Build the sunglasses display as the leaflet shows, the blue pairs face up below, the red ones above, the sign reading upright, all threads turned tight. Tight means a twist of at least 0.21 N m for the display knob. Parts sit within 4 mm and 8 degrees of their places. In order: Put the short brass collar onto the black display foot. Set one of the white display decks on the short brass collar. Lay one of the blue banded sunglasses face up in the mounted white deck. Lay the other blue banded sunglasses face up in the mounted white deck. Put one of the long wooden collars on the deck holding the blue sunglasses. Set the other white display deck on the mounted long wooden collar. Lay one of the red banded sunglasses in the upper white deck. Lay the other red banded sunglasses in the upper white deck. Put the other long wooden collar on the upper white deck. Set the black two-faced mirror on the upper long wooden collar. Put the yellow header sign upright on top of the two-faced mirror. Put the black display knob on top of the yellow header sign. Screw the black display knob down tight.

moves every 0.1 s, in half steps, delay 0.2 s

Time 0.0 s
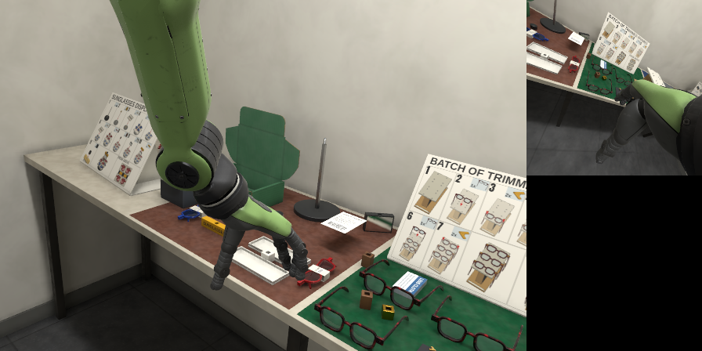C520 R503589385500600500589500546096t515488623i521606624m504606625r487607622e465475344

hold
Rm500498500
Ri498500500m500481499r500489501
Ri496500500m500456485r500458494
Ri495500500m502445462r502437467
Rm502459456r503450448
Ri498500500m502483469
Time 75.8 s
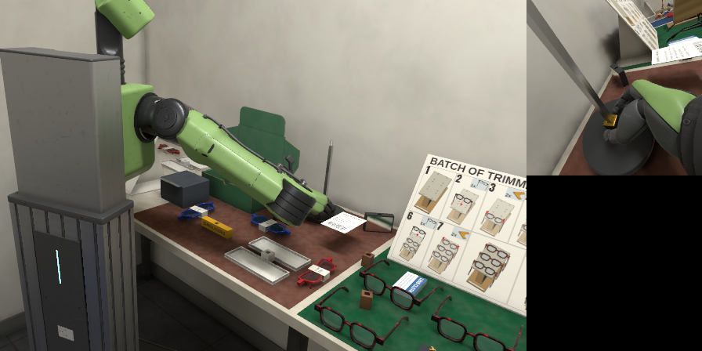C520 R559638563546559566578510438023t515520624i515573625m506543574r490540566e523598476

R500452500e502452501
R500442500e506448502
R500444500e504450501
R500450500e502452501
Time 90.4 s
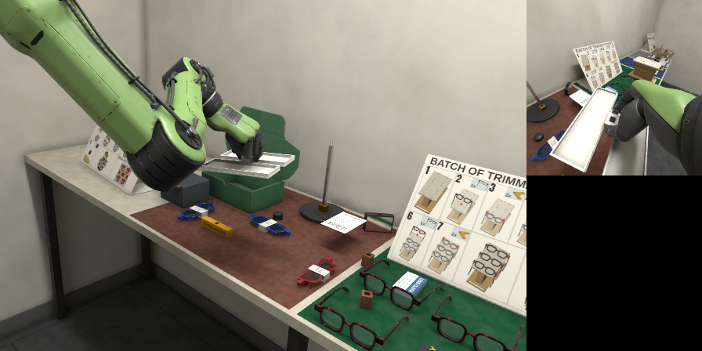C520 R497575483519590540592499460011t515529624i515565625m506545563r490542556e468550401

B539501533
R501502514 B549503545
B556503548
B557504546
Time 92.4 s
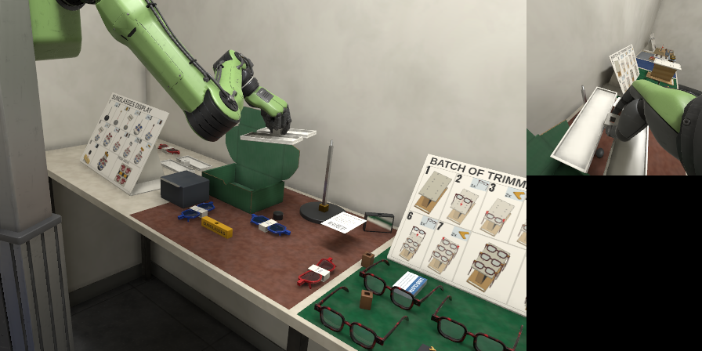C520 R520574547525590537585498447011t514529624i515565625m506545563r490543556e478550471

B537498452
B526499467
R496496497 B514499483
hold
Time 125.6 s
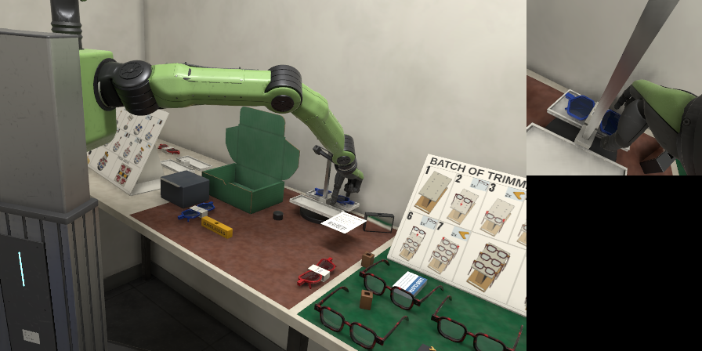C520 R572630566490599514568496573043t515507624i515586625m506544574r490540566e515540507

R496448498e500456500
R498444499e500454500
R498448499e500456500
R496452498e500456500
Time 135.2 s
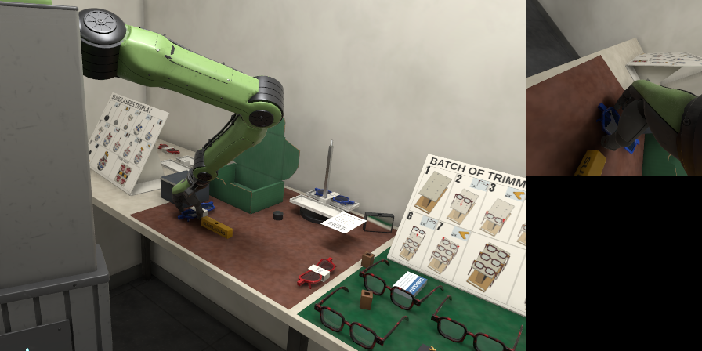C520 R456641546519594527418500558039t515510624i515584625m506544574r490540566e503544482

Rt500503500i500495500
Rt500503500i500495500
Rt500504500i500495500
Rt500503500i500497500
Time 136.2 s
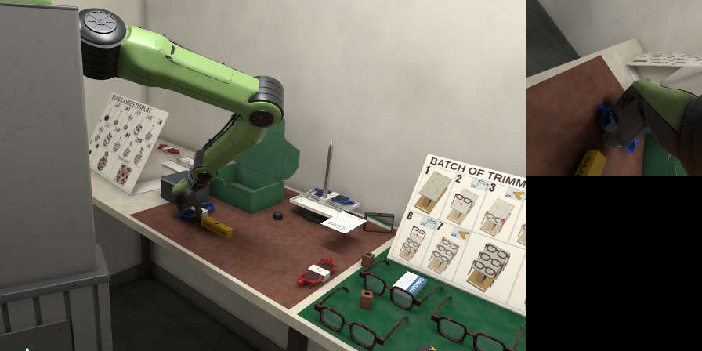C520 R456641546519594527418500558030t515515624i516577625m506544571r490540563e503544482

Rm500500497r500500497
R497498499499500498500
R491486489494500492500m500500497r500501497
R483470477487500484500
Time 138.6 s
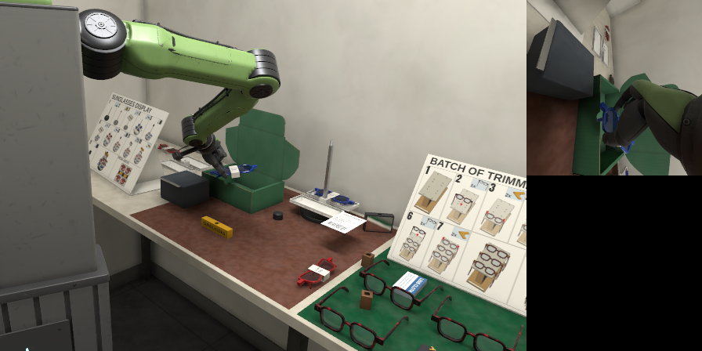C520 R477615572554581520478490597031t515515624i515576625m506545563r489543555e500531500

Re501508493
B500500499
B500500491
B500500476
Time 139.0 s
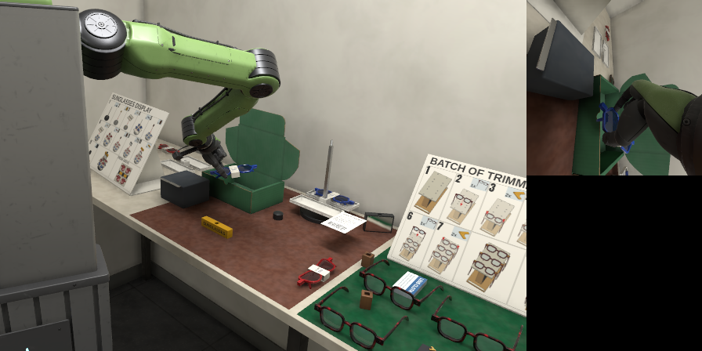C520 R477615572554581520478490597031t515515624i515576625m506545563r489543555e500531500

R502500499 B500500458
B500500445
R503498496 B500500437
R501498497500500500500 B500500434
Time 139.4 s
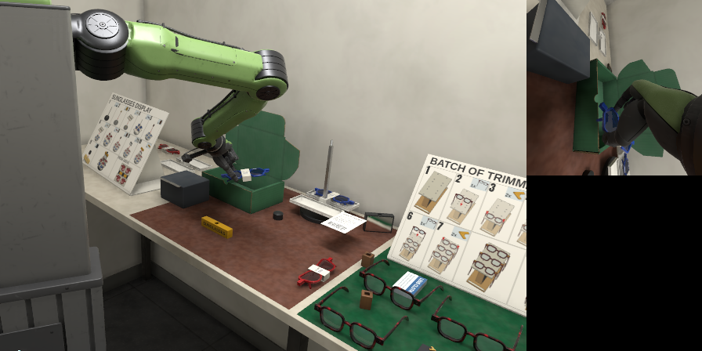C520 R489616564556581515487491599031t515515624i515576625m506545563r489543555e504531492

B500500436
B500500443
B500500454
B500500468
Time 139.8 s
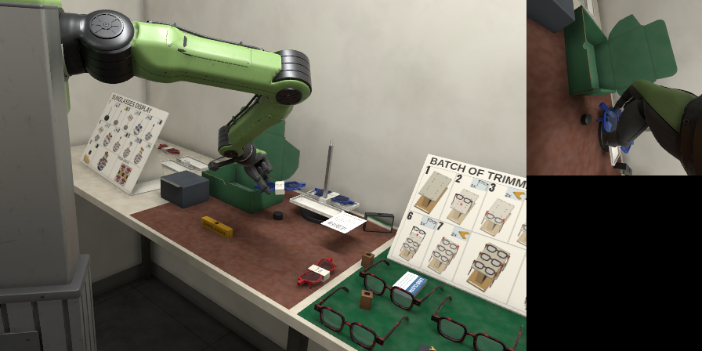C520 R514615542558582504507491599031t515515624i515576625m506545563r489543555e515529471

B500500485
R496500504
hold
hold
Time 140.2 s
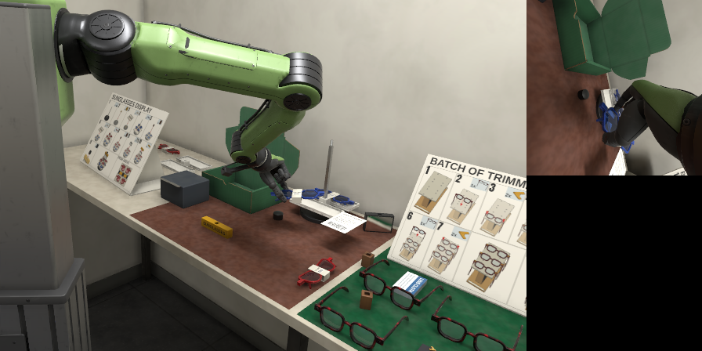C520 R523616532558582499515490598031t515515624i515576625m506545563r489543555e519531457

hold
hold
R521490507503508494500
R544478519507516487500
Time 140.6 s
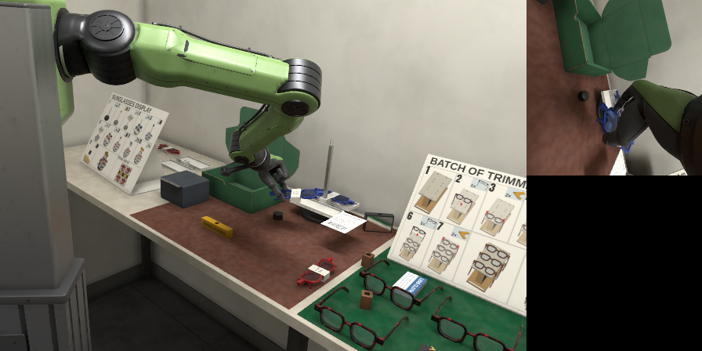C520 R523616533558581499515490598031t515515624i515576625m506545563r489543555e518532457

R555468533511524489500
R553460546516532493500
R546462553517536497500
R541470553516536504500
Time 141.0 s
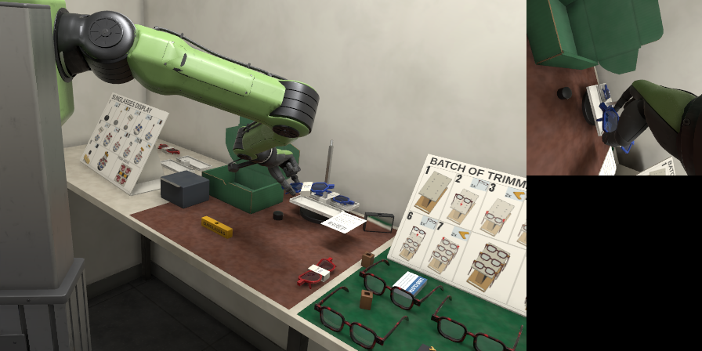C520 R532611538563578496528483595031t515515624i515576625m506545563r489543555e517541453

R532484553511534511500
R525500548507534516500
R521524538500534520500
R518546524493530524500
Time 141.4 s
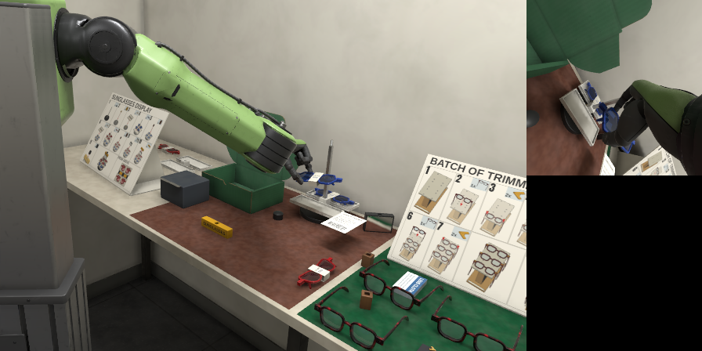C520 R540607550553583485556478580031t515515624i515576625m506545563r489543555e504566464

R514554506489524520500
R513550490489518514500
R510528487493510507500
R503508494
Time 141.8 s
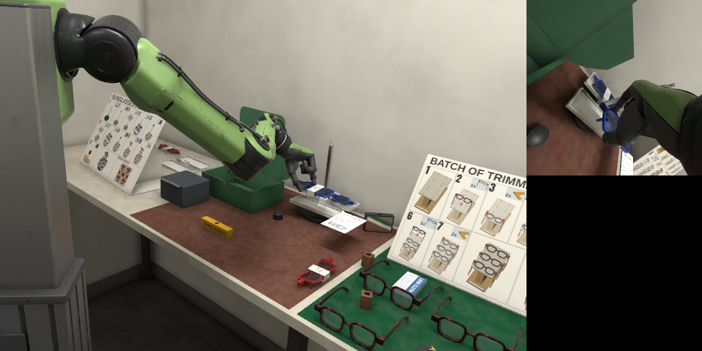C520 R542619552536588470573494568031t515515624i515576625m506545563r489543555e495572477

hold
R500498500501500499500
hold
R501500501
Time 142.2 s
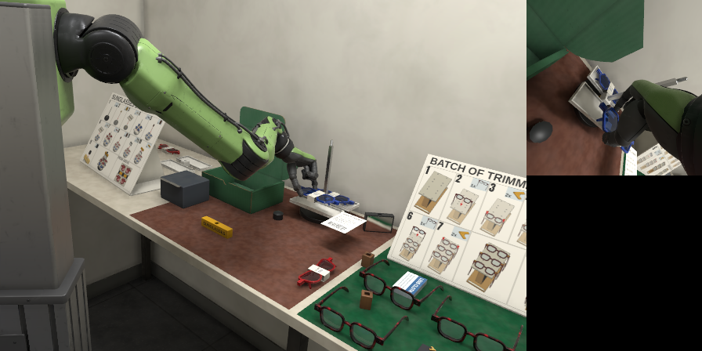C520 R543620552535588469574495567031t515515624i515576625m506545563r489543555e494573477

R506506514500498503500
R510514527500494506500
R510518533500492506500
R508520534500492506500
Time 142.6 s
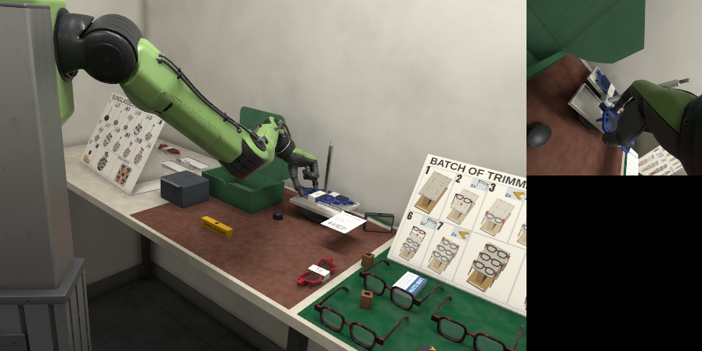C520 R544621555533589469573496569031t515515624i515576625m506545563r489543555e493572480

R505516528501494504500
R503512520501494504500
R501508513
R500506511501498501500
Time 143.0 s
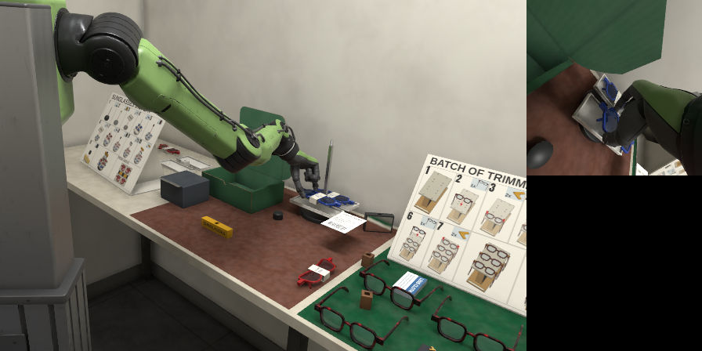C520 R545625561531591471569499572031t515515624i515576625m506545563r489543555e490572487

hold
hold
hold
hold
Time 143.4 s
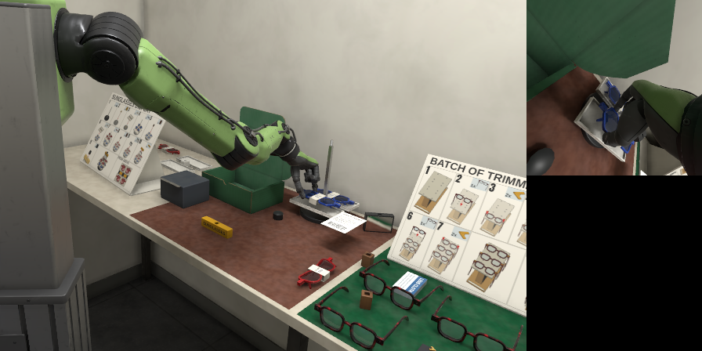C520 R545626562531591472568499573031t515515624i515576625m506545563r489543555e489571489

hold
R500502500
R500504500
R500506500e500508500
R499508501e500510500
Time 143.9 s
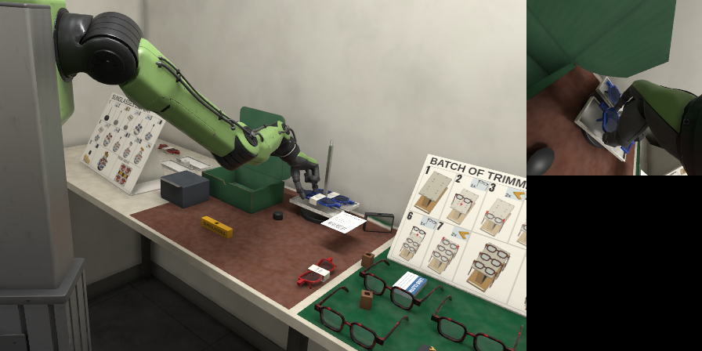C520 R546626562531591472568499573031t515515624i515576625m506545563r489543555e489571489

R499508501e500510500
R500506500e500508500
R499508499e500506500
R499506499e500506500
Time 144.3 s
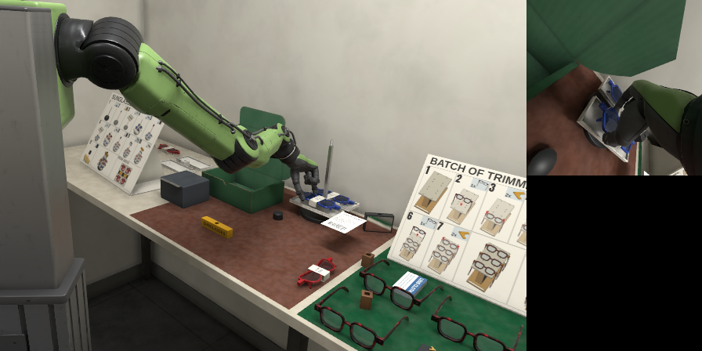C520 R545628563531591472568499573031t515515624i515576625m506545563r489543555e489573489

R499506499
R500504500
hold
hold
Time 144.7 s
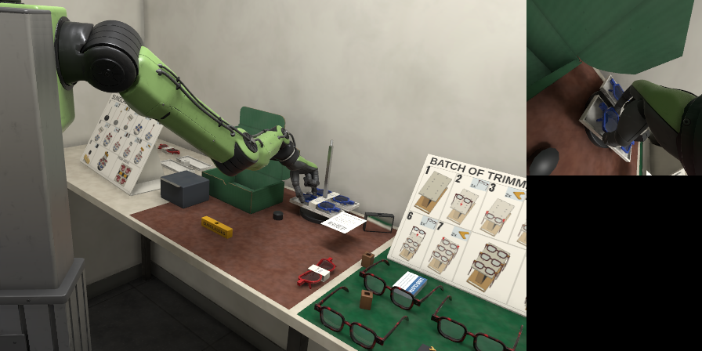C520 R545630562531591472568499573031t515515624i515576625m506545563r489543555e489575489

hold
Rt501508499i500492499
Rt500501500i500499500
Rt500499500i500501500
Rt500497500i501503500
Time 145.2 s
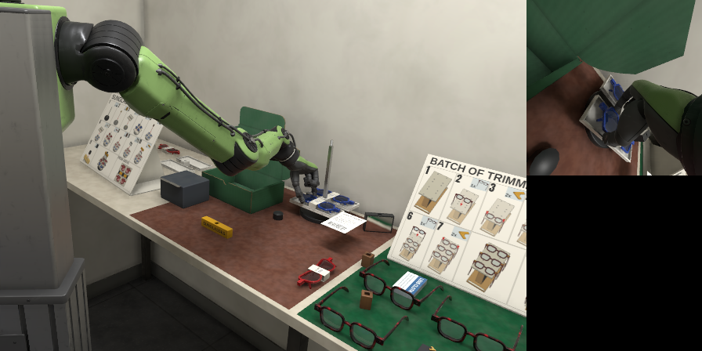C520 R545630562531591472568499573031t515515624i515577625m506545563r489543555e489575489

Rt500496500i500503500
Rt500493500i500508500m500499502r500499502
Rt500495500m500499506r500499505
Rm500498507
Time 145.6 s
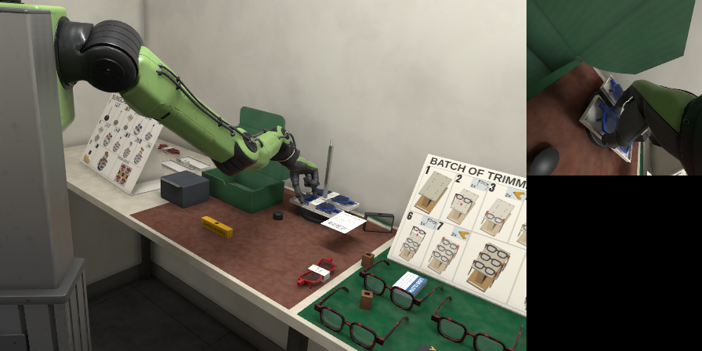C520 R545630562531591472568499573037t515511624i515580626m506545563r489543555e489575489

Rm500499507r501499505
Rm500500505r501499505
Rr500499505
Rm500501502
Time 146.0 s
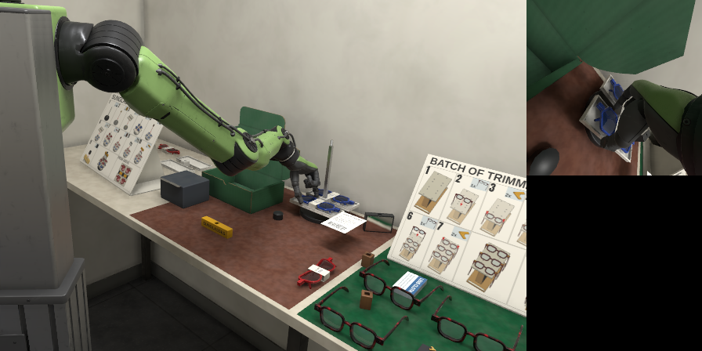C520 R545630562531591472568499573043t515507624i515586626m506543571r490542561e489575489

hold
hold
R500498500
R500490500e500492500
R500476500e500478500
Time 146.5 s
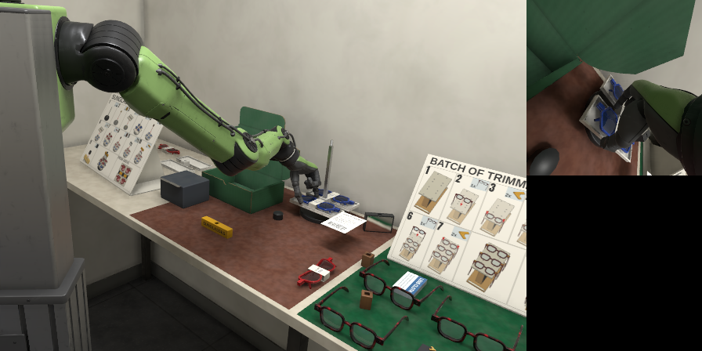C520 R545630562531591472568499573043t515507624i515586626m506544574r490541566e489575489

R500462500e500464500
R499452499e501458499
R499448499e501456499
R499450499e501456499
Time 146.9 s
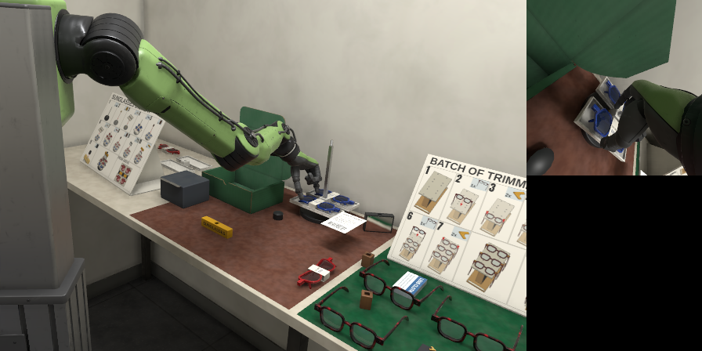C520 R546625562531591472568499573043t515507624i515586626m506544574r490541566e489571489

R500454500e500456500
R500458500e500456500
R500456500e500456500
R499454499e500456500
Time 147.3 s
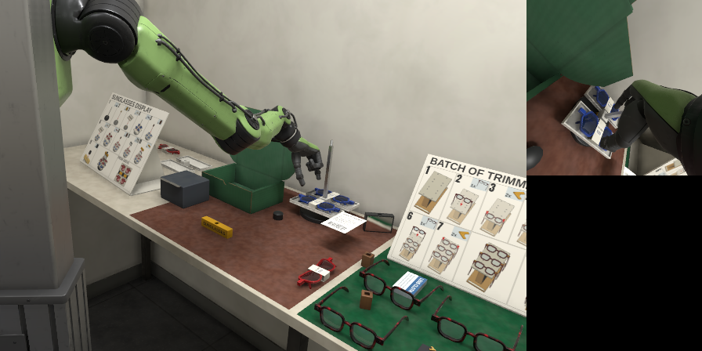C520 R545614562531591472569499573043t515507624i515586626m506544574r490541566e489560488

R500454500e500456500
R500454500e500456500
R500456500e500456500
R499458499e500458500
